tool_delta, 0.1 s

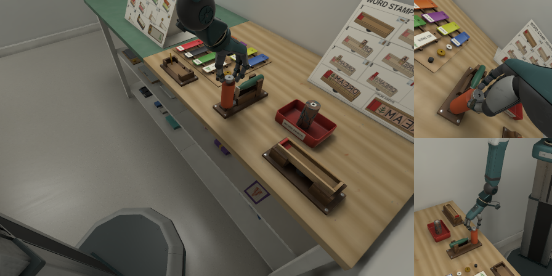R 63 371 530, -1 100 0, 84 0 55, 25, tips 22 26 125, 19 69 125, -1 63 126. Base. Camera 502, -1 78 63, 100 1 0

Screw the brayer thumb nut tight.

R500500500500500500503t487499500i511495500m509507500
